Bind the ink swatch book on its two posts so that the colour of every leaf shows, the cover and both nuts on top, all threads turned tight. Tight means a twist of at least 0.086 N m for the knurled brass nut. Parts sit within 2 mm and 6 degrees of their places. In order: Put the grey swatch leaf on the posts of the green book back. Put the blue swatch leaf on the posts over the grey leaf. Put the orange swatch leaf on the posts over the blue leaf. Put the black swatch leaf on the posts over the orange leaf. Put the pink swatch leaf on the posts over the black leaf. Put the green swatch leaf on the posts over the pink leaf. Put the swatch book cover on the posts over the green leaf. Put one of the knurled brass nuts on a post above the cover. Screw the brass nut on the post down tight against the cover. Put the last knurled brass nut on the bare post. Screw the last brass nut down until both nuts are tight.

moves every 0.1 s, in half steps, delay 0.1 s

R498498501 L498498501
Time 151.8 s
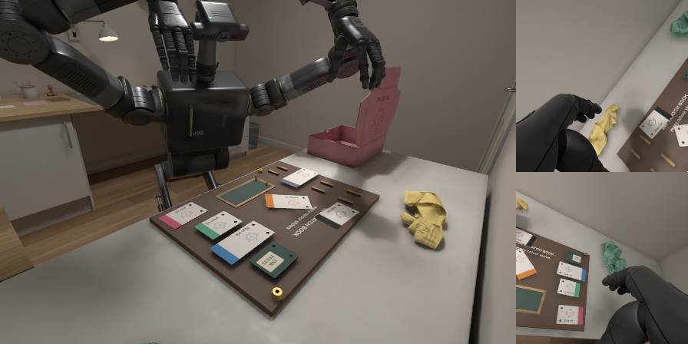C525 R461508400500600500547500412096t515488623i521606624m504606625r487607622l472604602e381491399 L555509412500600500453500588096t515512623i521394624m504394625r487393622l472396602e576499495

hold
Ri501500500r500489501l500498501
Ri502500500m501500500r500458494l502476507
Ri502500500m502500500r502437467l506446496
Rm502500500r503449447l507439468
Rr502476456l505461455
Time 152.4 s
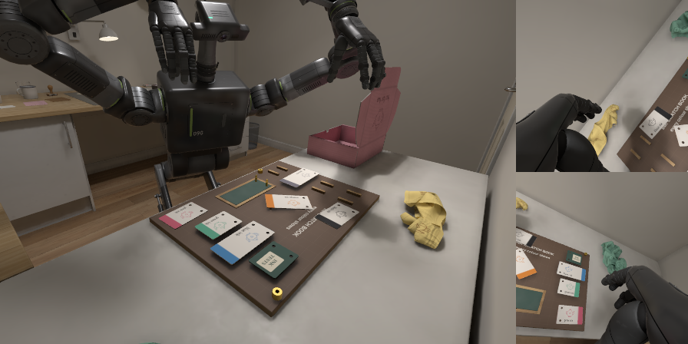C525 R461508400500600501547500412096t515488623i523605624m505606625r488551603l476563606e381491399 L555509412500600500453500588096t515512623i521394624m504394625r487393622l472396602e576499495

Rr501496479l501489465
Rl500501483
Ri501498501r500501495
R507502505t500506501i500491501m500494500r500501496l501500497
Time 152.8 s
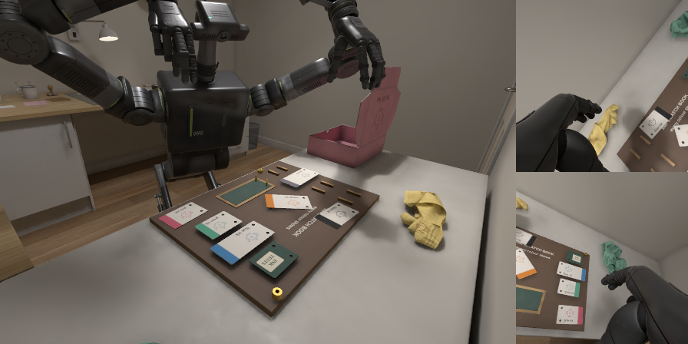C525 R461508400500600500547500412096t515488623i523606624m506606625r490539570l478539562e381491399 L555509412500600500453500588096t515512623i521394624m504394625r487393622l472396602e576499495

R516506510t500511501i500486501m500488500
R538516517t500511501i500488500m500488500
R560526528500498500500t500512500i500490500m500488500
R577534535500496500500t500513500i500489500m500488500
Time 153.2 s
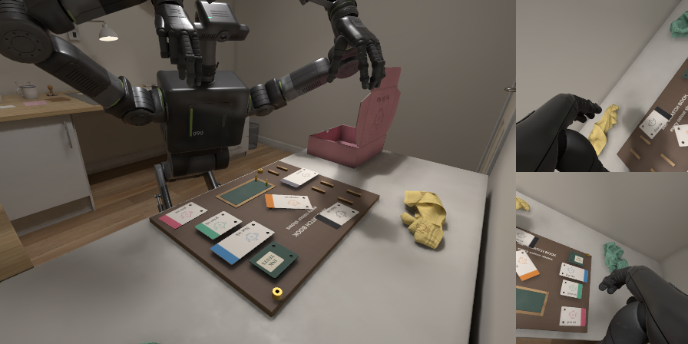C525 R467511402500600500547500412079t515499624i523591625m506594625r490540566l479539560e388489398 L555509412500600500453500588096t515512623i521394624m504394625r487393622l472396602e576499495

R584538537500494500500t500513500i500490500m500488500e576482496
R586542537499492498500t500506500i500496500m500495500e577484498
R585544538499490498500t500504500i500497500m500495500e581490499
R584546537500490497500t500503500i500498500m500498500l500500499e582498498
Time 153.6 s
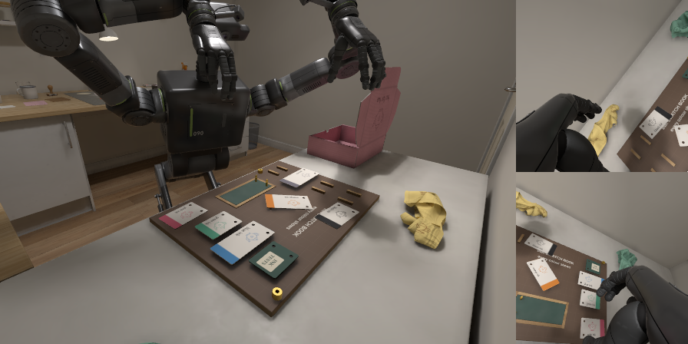C525 R486520409500600500551500414056t515511624i523581626m506583625r490540566l479539560e405485397 L555509412500600500453500588096t515512623i521394624m504394625r487393622l472396602e576498495

R582548535502490499500t501515499i500492499m500493499r500500497l500500498e582504498
R582548535500488500500t500503500i500498500m500498500r500500499l500500499e582506501
R579550535499486498500t500498500i500502500m501500500l500500501e581514502
R577554535499486498500m500502500r500500501l500500501e580518505
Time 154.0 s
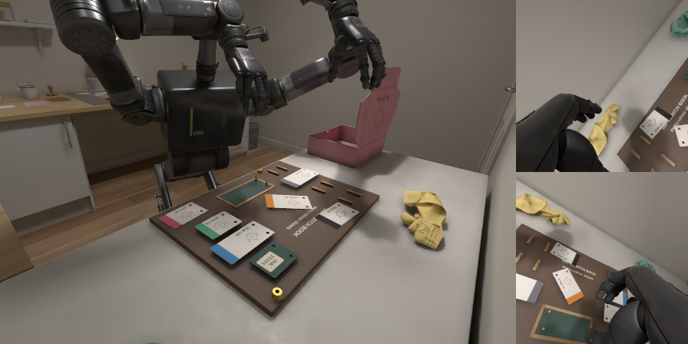C525 R504530417499600500558500419043t516519624i523576625m506578625r490540565l479539559e422487398 L555509412500600500453500588096t515512623i521394624m504394625r487393622l472396602e576499495

R575556533502486499500r500500501e576522506
R575558533502486499500e575524507
R571560531499486498500
R568564531499486498500
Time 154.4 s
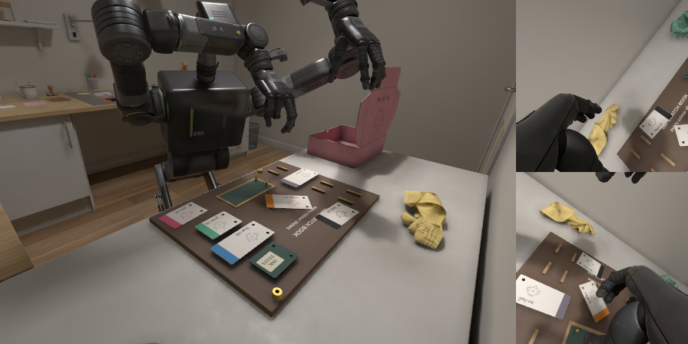C525 R521543424499600500566501425051t515514624i523580625m506580625r490540566l479539559e439491400 L555509412500600500453500588096t515512623i521394624m504394625r487393622l472396602e576498495

R566570528500486497500
R560574525500488497500
R554580523499490498500e562564502
R540578519499492498500e553582492 Le500502497
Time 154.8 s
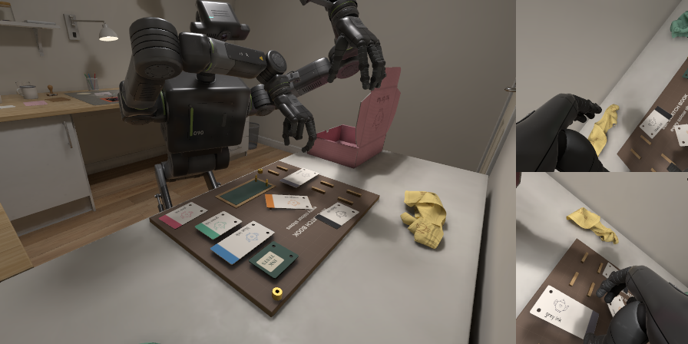C525 R535559430500600500573500432051t515514624i523580625m506580625r490540566l479539559e453502402 L555509412500600500453500588096t515512623i521394624m504394625r487393622l472396602e576498495

R526572512502494499500e540588485
R512552505e525574486
R504536505e515556490
R500518503e506528495
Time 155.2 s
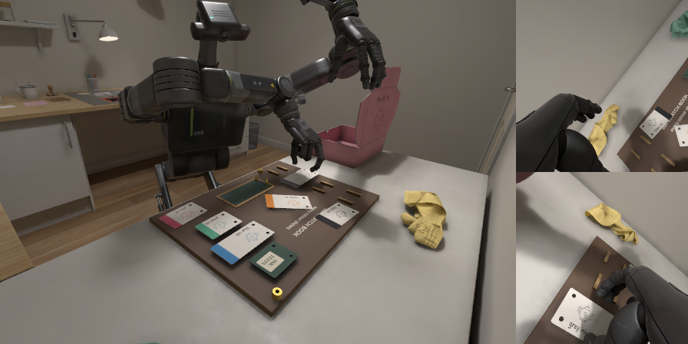C525 R540573432500600500575501434051t515514624i523580625m506580625r490540566l479539559e459517399 L555509412500600500453500588096t515512623i521394624m504394625r487393622l472396602e576499495

Re502508499
hold
hold
hold
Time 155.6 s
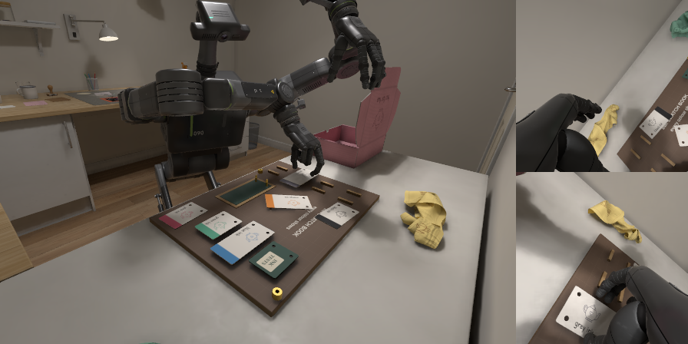C525 R540574432500600500575500434051t515514624i523580625m506580625r490540566l479539559e459518399 L555509412500600500453500588096t515512623i521394624m504394625r487393622l472396602e576499495

hold
hold
R494496500
R494494500
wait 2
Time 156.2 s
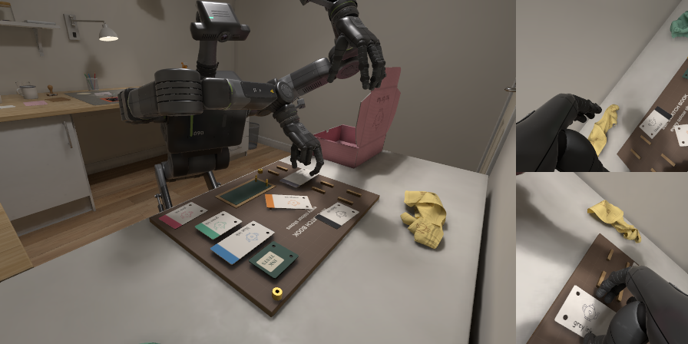C525 R540574432500600500575500434051t515514624i523580625m506580625r490540566l479539559e459518399 L555509412500600500453500588096t515512623i521394624m504394625r487393622l472396602e576499495

R498498501
R498502501498500501500
R498506501
R498508501497500500500
R498508501
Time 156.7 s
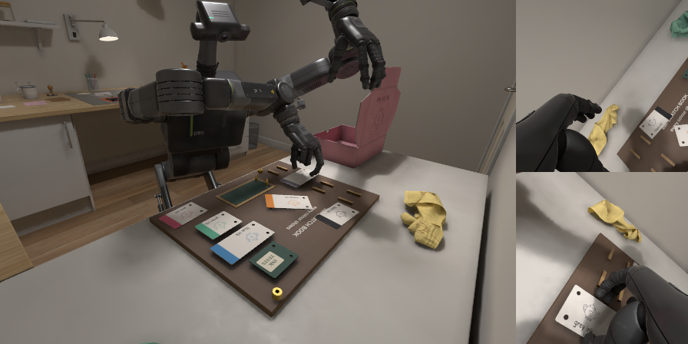C525 R540575432499600500575500434051t515514624i523580625m506580625r490540566l479539559e460518399 L555509412500600500453500588096t515512623i521394624m504394625r487393622l472396602e576499495

R497510503
R497510503e506524498
R498506501
hold
